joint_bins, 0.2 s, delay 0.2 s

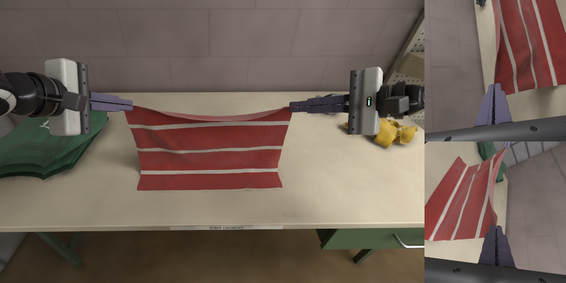R joints 39 40 -9 95 85 -71 -96, 609 -210 1067, 57 72 -40, 57 1 82, 2. L joints 74 64 -63 116 60 -53 -43, 600 213 1077, 77 -33 -54, -57 0 -82, 2. Torso joints 355. Base. Head 0 40. Camera 155 0 1334, 77 0 -64, 0 -100 0

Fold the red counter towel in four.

133 121 123 109 127 131 114 7 124 120 125 114 125 136 122 8 128 128 128 128 128 128
